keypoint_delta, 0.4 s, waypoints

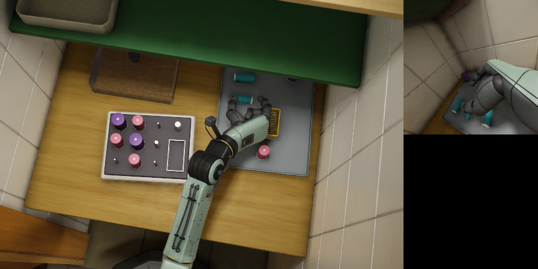R 126 1305 444, -3 54 84, 100 3 2, 32, tips 20 21 149, 20 92 150, 8 52 90, -13 48 80. Base. Camera 2273, 0 97 26, 100 0 0

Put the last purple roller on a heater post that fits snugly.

R625531573524492511515489504t500500500i500500500m500499499r500500500 B500500500
